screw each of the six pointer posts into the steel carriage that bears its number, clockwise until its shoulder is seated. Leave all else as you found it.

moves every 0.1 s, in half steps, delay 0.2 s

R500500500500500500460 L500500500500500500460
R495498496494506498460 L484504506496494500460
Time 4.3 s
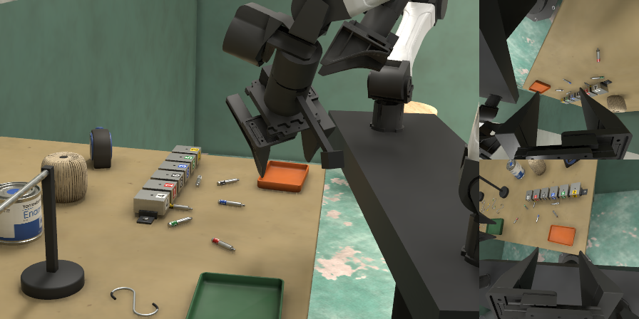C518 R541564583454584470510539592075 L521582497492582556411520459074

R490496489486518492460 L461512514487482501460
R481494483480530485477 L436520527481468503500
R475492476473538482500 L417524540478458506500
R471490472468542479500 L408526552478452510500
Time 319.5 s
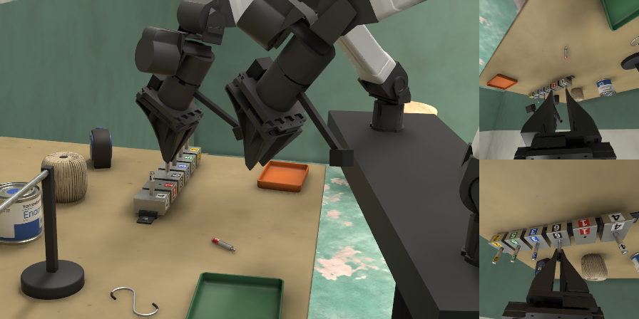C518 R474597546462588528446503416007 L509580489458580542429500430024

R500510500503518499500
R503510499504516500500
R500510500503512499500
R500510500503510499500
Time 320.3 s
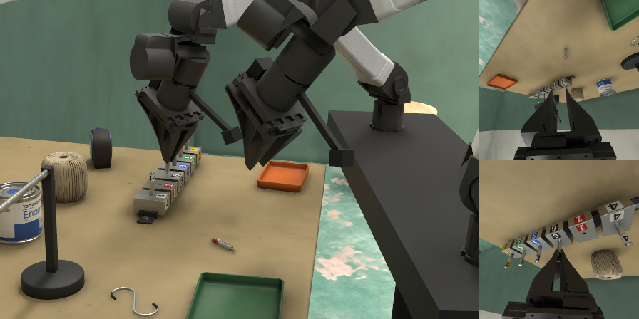C518 R474597547468588534432503427007 L509580489458581542429500430024

hold
hold
R500512500503502499511
hold
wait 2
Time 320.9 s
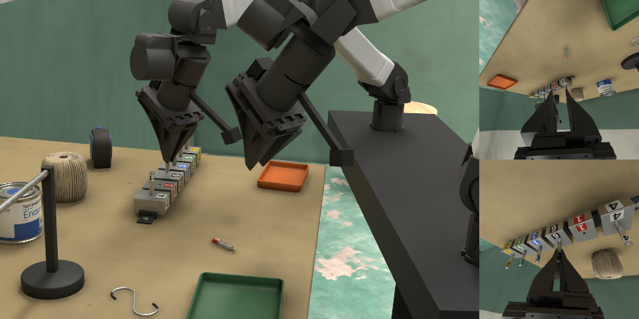C518 R474597547468588535431504428017 L509580489458581542429500430024

R502508501500498500500
R499502502498494499500
R501494503496488498500
R499484502496484500500
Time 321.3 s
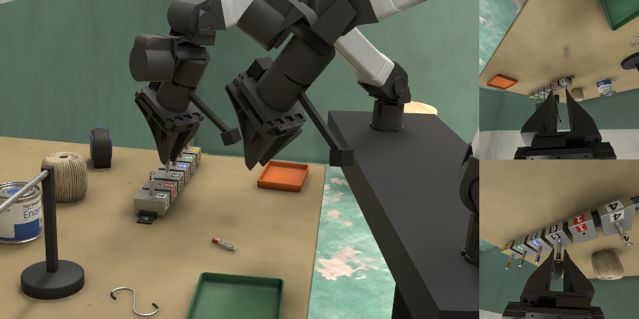C518 R474599547468588534432504427018 L509580489458581542429500430024

R497482501496482500500
R494482499495480502500
R496484500495478502500
R497486501494472499500
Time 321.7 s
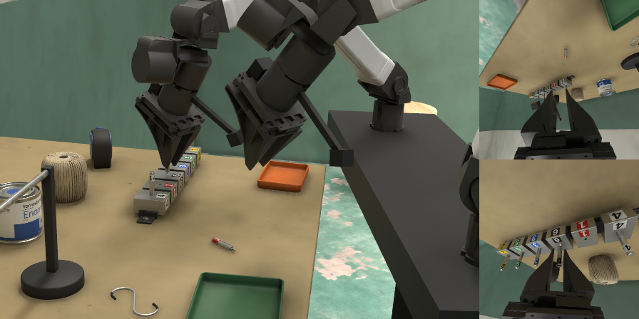C518 R474599547465589529442503419018 L509580489458581542429500430024

R497488501494466499500
R497490501494452498500
R499490502493436495500
R496488498492412494500
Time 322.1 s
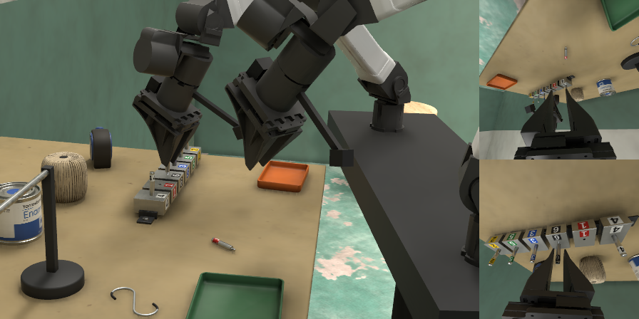C518 R474598547461591518462502407018 L509580489458581542429500430024

R496488500492394492500
R497494501497384492500
R499498502500384491500
R498498499501390494500
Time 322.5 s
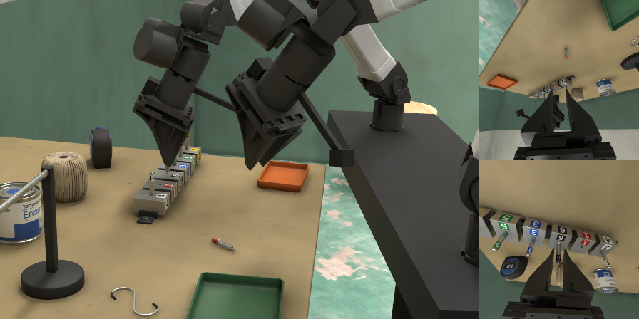C518 R474599547465593492520499402018 L509580489458581542429500430024

R494498498502398496500
R497504501504416495500
R502508501506428496500
R503510497506438496500
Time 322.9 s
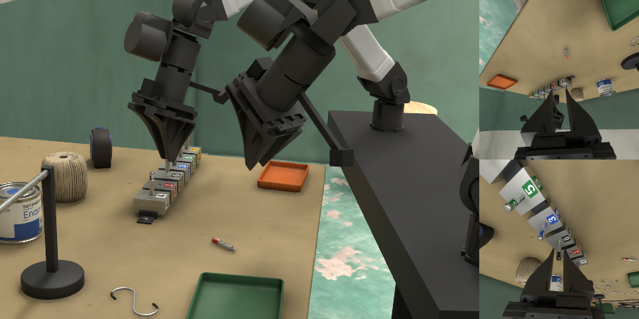C518 R474597546481594473580499441018 L509580489458581542429500430024

R505508493505446498500
R503506493503452499500
R503504493503454499500
R501504492503456499500
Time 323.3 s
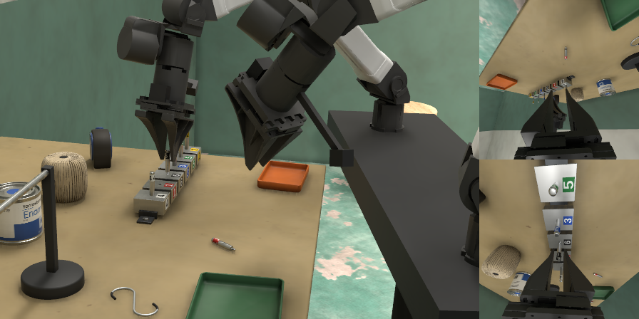C518 R475597546494596472597499478018 L509580489458581542429500430024

R501506492504458502500
R505508493504460502500
R504508495504460500500
R501506498506454501500
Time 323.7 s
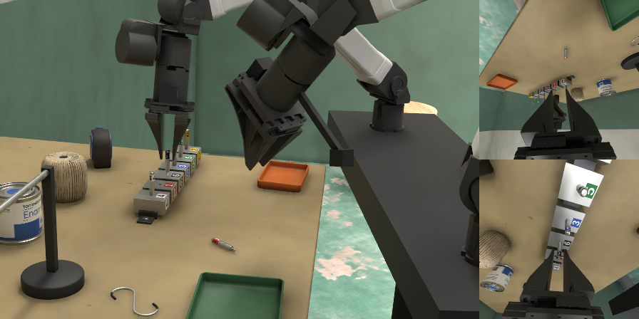C518 R475597546501596474600501506018 L509580489458581542429500430024

R500504500507444503500
R504498502508428506500
R504494500508420508500
R503494497506444507500
